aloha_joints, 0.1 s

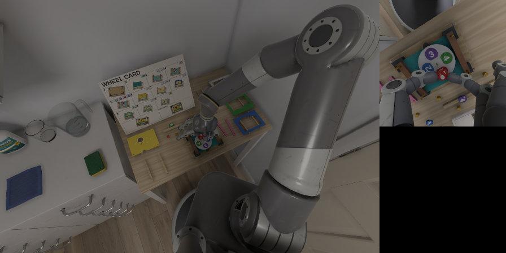R joints 0 45 39 126 -57 33 -37, 373 253 45, -10 5 -99, -25 96 7, 21, tips 0 -23 158, 30 113 166, 0 20 160, -30 112 166. Torso joints 831. Base. Head 20 62. Camera 0 178 861, 44 16 -88, 35 -94 0
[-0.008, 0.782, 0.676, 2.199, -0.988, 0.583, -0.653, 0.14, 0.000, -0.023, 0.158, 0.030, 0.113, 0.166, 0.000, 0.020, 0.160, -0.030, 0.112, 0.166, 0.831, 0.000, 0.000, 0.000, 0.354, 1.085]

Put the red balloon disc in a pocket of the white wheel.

[0.009, 0.826, 0.691, 2.166, -0.969, 0.630, -0.719, 0.04, 0.000, -0.021, 0.157, 0.030, 0.112, 0.166, 0.000, 0.018, 0.159, -0.030, 0.112, 0.167, 0.831, 0.000, 0.000, 0.000, 0.354, 1.085]
